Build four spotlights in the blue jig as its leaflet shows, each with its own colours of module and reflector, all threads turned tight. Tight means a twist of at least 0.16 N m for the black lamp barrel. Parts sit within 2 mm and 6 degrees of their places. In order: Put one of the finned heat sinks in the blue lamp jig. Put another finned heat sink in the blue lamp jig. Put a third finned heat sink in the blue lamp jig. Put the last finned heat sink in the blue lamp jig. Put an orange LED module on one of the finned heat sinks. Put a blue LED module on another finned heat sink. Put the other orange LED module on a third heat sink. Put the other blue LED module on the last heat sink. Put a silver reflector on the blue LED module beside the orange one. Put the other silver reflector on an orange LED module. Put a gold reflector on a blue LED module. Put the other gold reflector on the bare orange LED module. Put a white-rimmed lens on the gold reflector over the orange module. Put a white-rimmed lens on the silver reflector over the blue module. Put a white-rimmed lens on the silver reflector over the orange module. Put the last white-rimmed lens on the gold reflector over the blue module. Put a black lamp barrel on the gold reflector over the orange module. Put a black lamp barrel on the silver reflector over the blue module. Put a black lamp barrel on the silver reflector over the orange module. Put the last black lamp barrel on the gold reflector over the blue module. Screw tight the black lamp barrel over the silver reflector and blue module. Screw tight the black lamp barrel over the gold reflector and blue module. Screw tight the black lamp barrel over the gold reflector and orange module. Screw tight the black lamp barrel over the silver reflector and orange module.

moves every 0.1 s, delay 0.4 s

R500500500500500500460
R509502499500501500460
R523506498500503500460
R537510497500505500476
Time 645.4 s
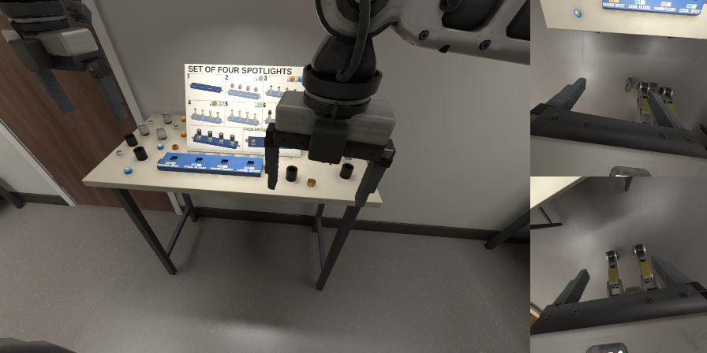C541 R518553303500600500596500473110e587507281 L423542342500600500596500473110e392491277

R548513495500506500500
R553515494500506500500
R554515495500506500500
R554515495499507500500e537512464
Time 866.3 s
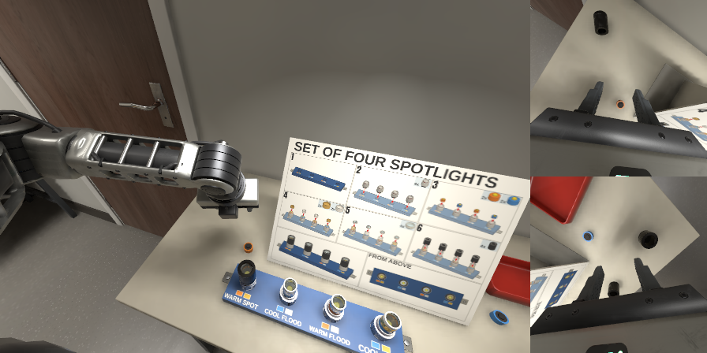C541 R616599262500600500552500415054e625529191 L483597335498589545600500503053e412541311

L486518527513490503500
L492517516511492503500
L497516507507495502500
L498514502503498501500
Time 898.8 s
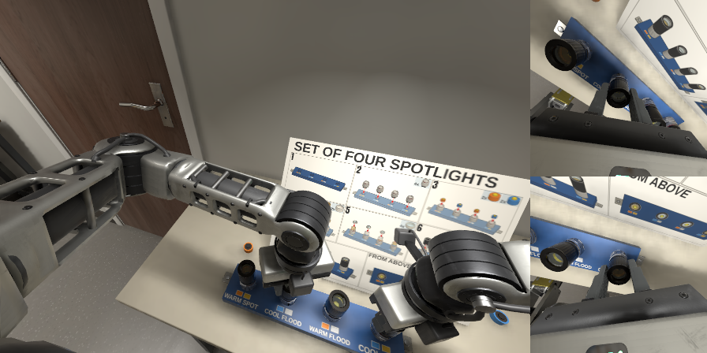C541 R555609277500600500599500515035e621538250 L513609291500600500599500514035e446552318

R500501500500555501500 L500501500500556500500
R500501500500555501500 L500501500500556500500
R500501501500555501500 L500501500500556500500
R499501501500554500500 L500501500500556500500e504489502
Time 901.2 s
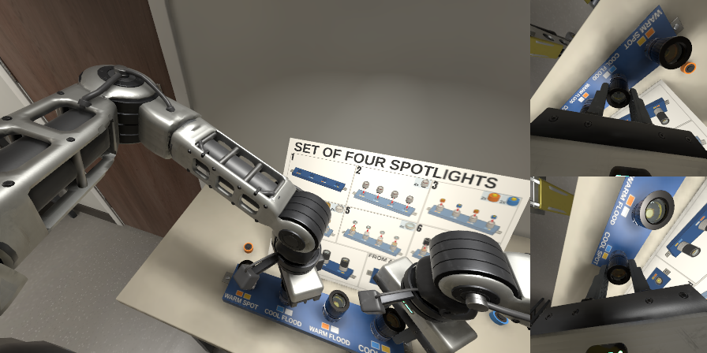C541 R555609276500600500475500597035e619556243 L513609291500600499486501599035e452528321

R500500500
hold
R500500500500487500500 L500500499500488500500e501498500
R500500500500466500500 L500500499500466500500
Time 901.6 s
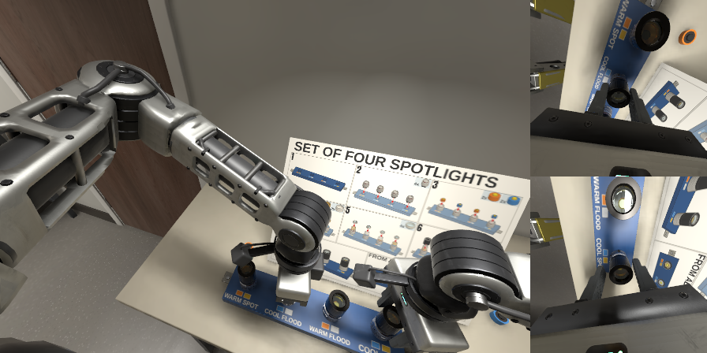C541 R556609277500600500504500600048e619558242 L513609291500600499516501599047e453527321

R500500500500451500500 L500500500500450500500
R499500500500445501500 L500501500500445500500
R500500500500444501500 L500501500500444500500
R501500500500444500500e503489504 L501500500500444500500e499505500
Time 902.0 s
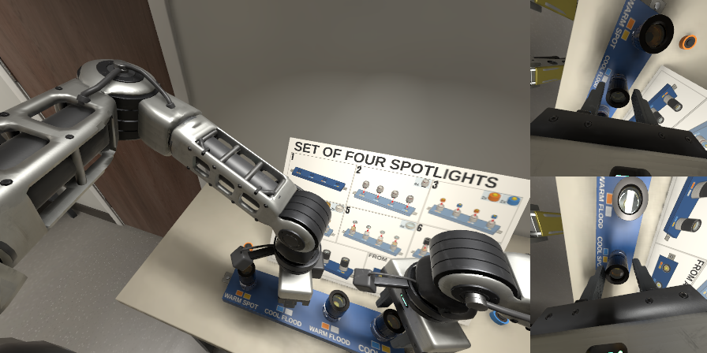C541 R556609277500600500490500600048e619558242 L513609291500600500503500600048e453527321

R500500500500444500500 L500500500500444501500
R500500500500444500500 L500500500500444501500
R500500500500444500500 L500500500500444500500
R500500500501445500500 L500500500500445500500
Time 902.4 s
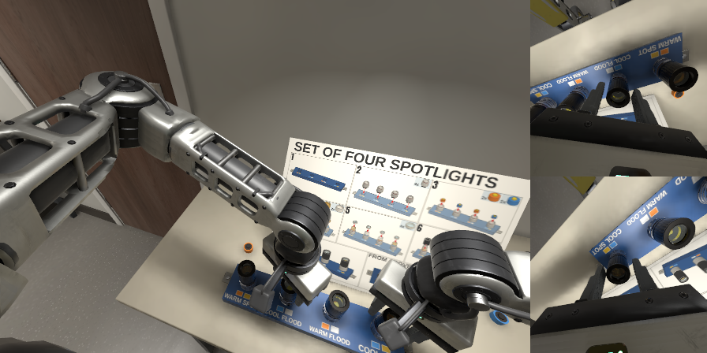C541 R556609277500600500422500563048e620555243 L513609291500600500430501571048e451530321

R499500500500445500500e501490505 L500500500500445500500
R500500500500444500500 L500500500500444500500
R500500500500444500500 L500500500500444500500e499507499
R500500500500444500500 L500500500500444500500
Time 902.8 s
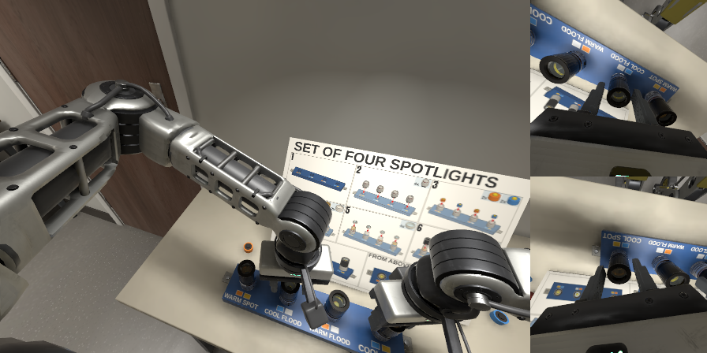C541 R556609277500600500401500486048e620551245 L513609291500600500400500498048e451533321

R500500500500444500500 L500500500500444500500
R500500500500444500500 L500500500500444500500
R500500500500445500500 L500500500500445501500e499508499
R500500500500445500500 L500500500500445500500
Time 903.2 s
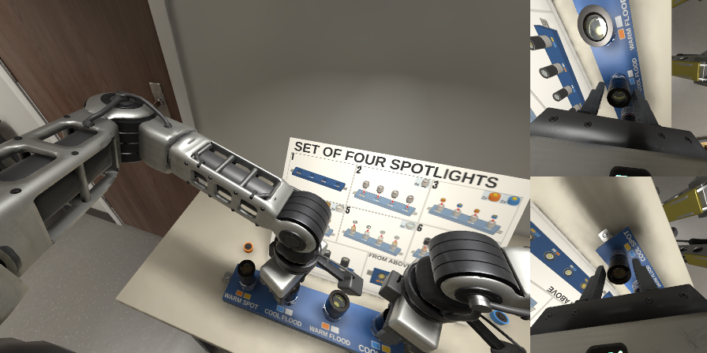C541 R556609277500600500443500418048e621547246 L513609291500600500433500426048e449537321

R500500500500444500500e500490504 L500501500500444500500
R500500500500444500500 L500500500500444500500
R500500500500444500500 L500500500500444500500
R500500500500444500500 L500500500500444500500e497509498
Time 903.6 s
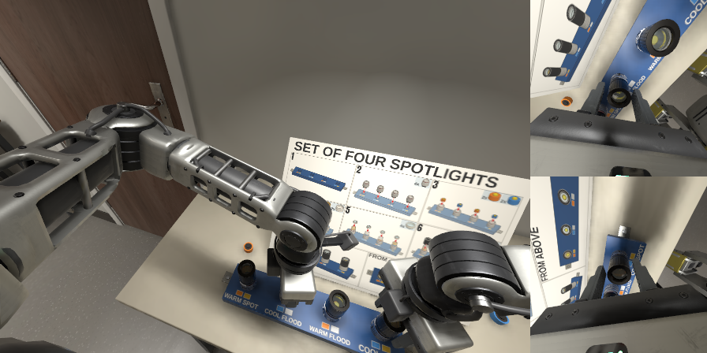C541 R556609277500600500520500402048e621545247 L513609291500600500508500400048e448541321

R500500500500445500500 L500500500500445500500
R500500500500445500500 L500500500500445500500
R500500500500444500500 L500501499500444500500
R500500500500444500500e499491504 L500500500500444500500
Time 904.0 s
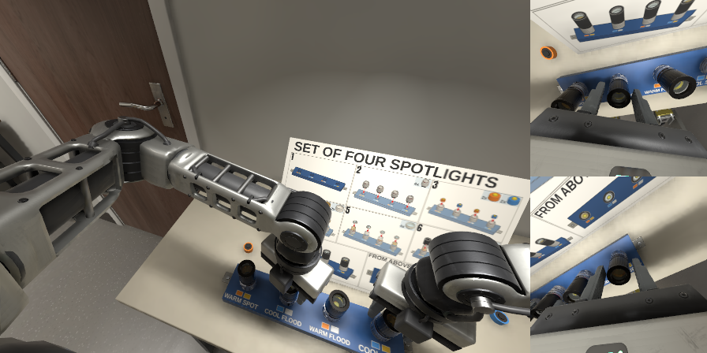C541 R555609277500600500586500448048e621541249 L513609291500600500579500438048e447546320

R500500500500444499500 L500500500500444500500
R500500500500444499500 L500500500500444500500e498511496
R500500500500457500500 L500500500500457500500
R500500500500478500500 L500500500500478500500
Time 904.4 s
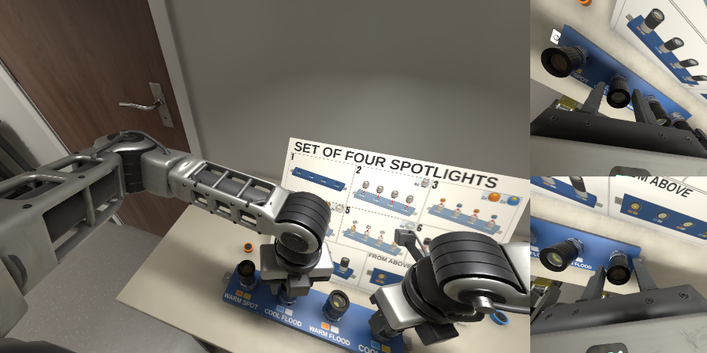C541 R555609276499600500596501527048e621539250 L513609291500600500599500515048e446551318

hold
hold
hold
R500500500500501500478 L500500500500501500478
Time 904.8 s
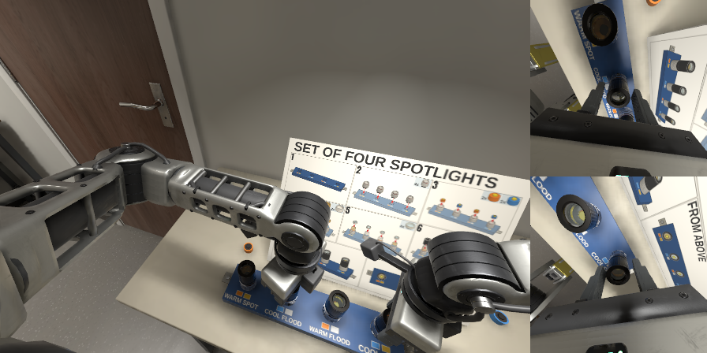C541 R556609277500600500557500582048e621535251 L513609291500600500567500574048e445556316

hold
hold
hold
R500500500500512500500 L500500500500512500500
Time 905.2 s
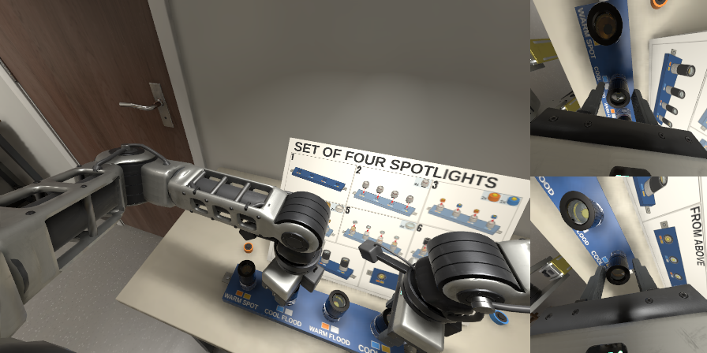C541 R555609277500600500556500583048e620535252 L513609291500600500565500576048e445556316

R500500500500534500500 L500500500500534500500
R500500500500550500500 L500500500500550500500
R500500500500555500500e501505497 L500500500500555500500e503486505
R500500501500543501500 L500500500500543500500
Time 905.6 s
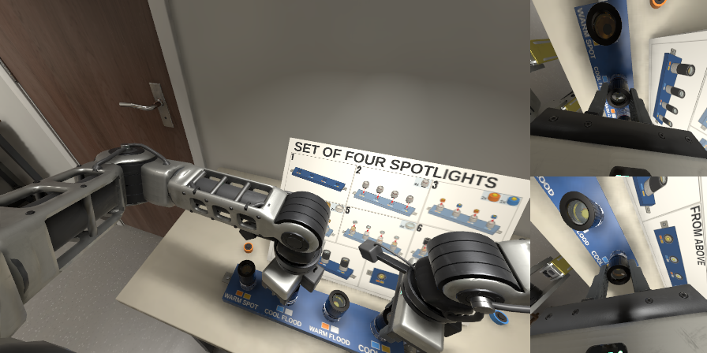C541 R555609276500600500558500582035e620535252 L513609291500600500567500574035e445556316

R500500501500522501500 L500500500500522500500
hold
R500500500
hold
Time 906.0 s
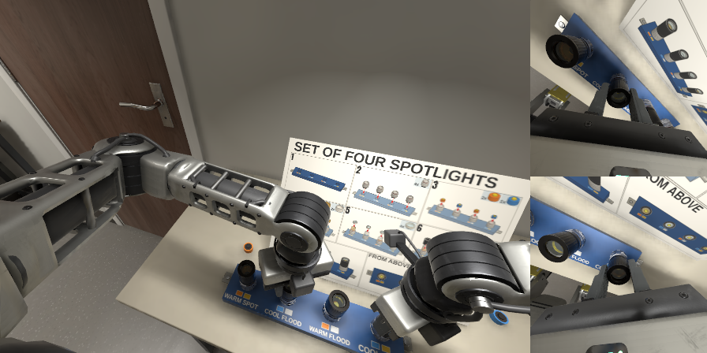C541 R555609276500600500596500526035e621538251 L513609291500600500599500514035e446552318

R500500500500512500500 L500500500500512500500
R500500500500534500500 L500500500500534500500
R500500500500549500500 L500500500500549500500e503487504
R500500500500554500500 L500500500500555500500
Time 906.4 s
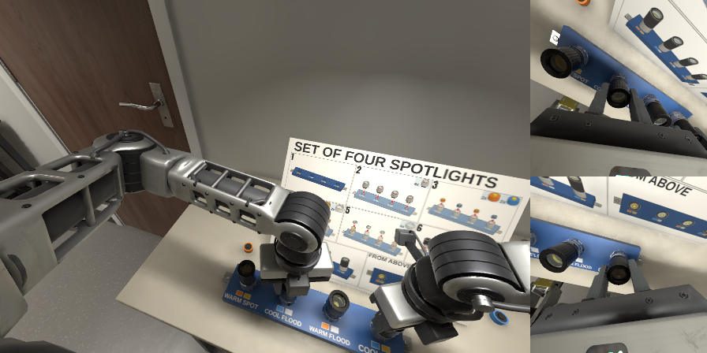C541 R555609277499600500599501515035e621538250 L513609291500600500600500504035e446551318

R500500500500556500500e500505498 L500500500500556500500
R500500501500556500500 L500500500501556500500
R500500501500556500500 L500500500501556500500
R500500501500556500500 L500500500500556500500
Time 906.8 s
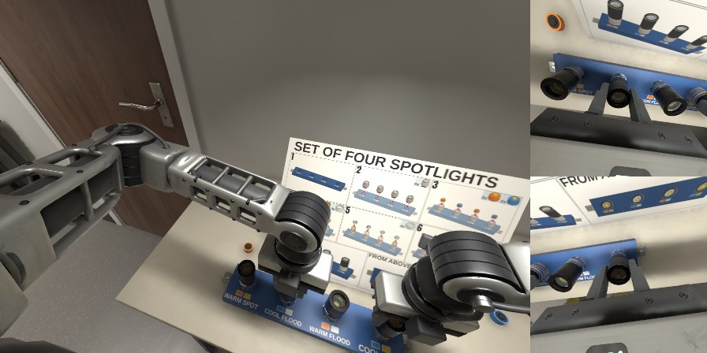C541 R556609276500600500594500465035e621540249 L513609291500600499589499454035e446548319

R500500501501556500500 L500500501500556500500e504487502
R500500501501556500500 L500500501500555500500
R500500501501556500500 L500500501501555500500
R500500501501556500500e500505497 L500500501501556500500
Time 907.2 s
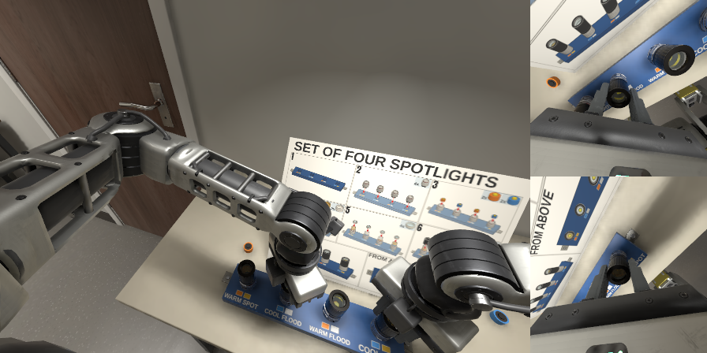C541 R556609276500600499538499408035e621543248 L513609291500600500526500404035e448543320

R500500501501556500500 L500500501500556500500
R500500501501556500500 L500500501500556500500
R500499501500556500500 L500500501501556499500e503488501
R500499501500556500500 L500500501501556499500
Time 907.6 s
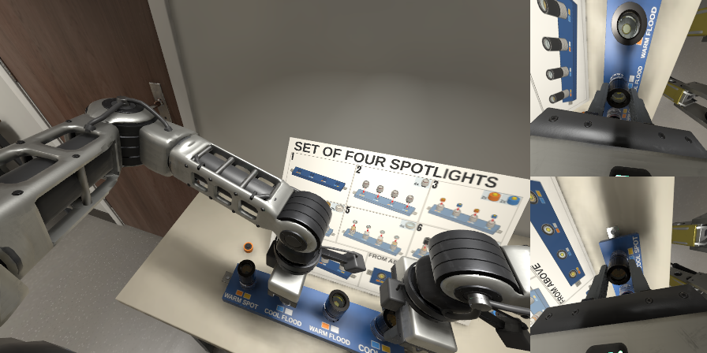C541 R556609276500600499458499409035e621547247 L513609291500600500448500415035e449539321

R500500501500555500500 L500500501500556500500
R500500501500555499500 L500500501500556500500
R500500500500556499500e499506499 L500500501501556499500
R500500500500556499500 L500500500501556499500
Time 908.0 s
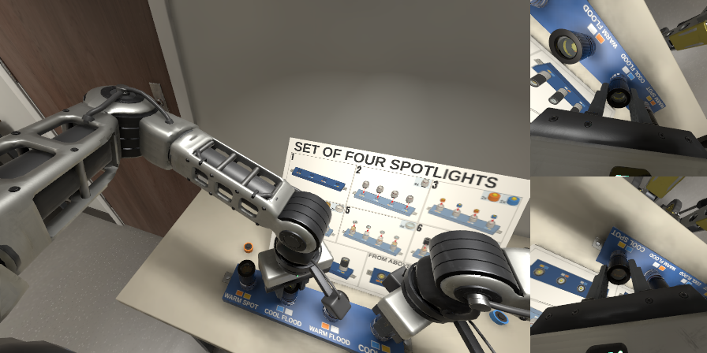C541 R555609276499600499405499468035e621550245 L513609291500600499402500480035e450535321

R500500500500556500500 L500500500500556500500
R500500500500556500500 L501500500500556500500e505490500
R500500500501556500500 L500499500500556500500
R500500500500556500500 L500499500500556499500
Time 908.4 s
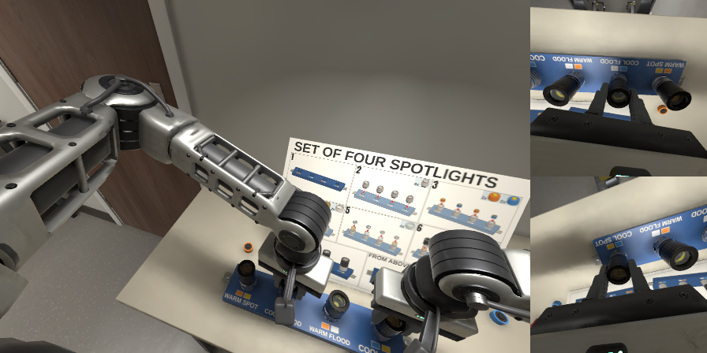C541 R555609277500600500412500547035e620553244 L513609291500600500418500558035e451531321

R500500501500543500500 L500500500500543500500
R500500501500522500500 L500500500500521500500
R500500501501506500513 L500500500500506500513
hold
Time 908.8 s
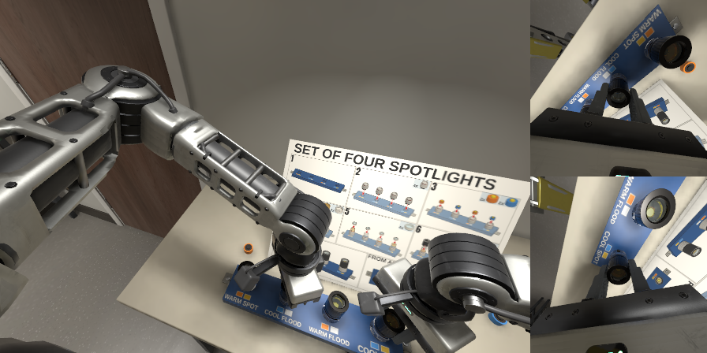C541 R556610276500600500474500597035e619557242 L513610291500600500486500599035e453529321

hold
R500500499
R500500499500488500500 L500500500500488500500
R500500500500466500500 L500500500500466500500
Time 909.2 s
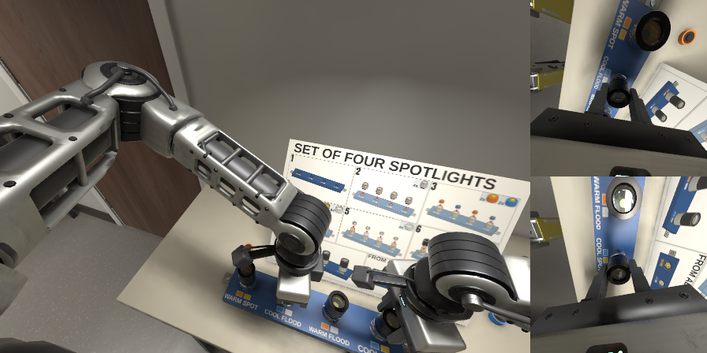C541 R556610277500600500504500600048e618559241 L513610291500600500516500599047e453528321

R500500500500450500500e503491506 L500500500500450500500e498505500
R500500500500445500500 L500500500500445500500
R500499500500444500500 L500499500500444500500
R499499500500444500500 L500499500500444500500
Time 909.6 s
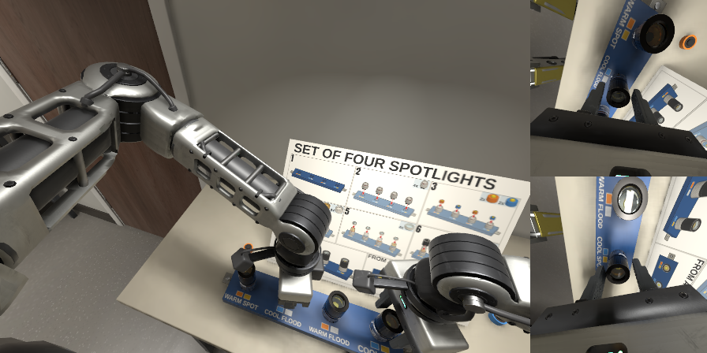C541 R556610277500600500491500600048e619559241 L513610291500600500503500600048e453528321

R500500500500444500500 L500500500500444500500
R500500500500445500500e502490504 L500501500500444500500e499506500
R500500500500445500500 L500501500500444500500
R500500500500444500500 L500500500500445501500
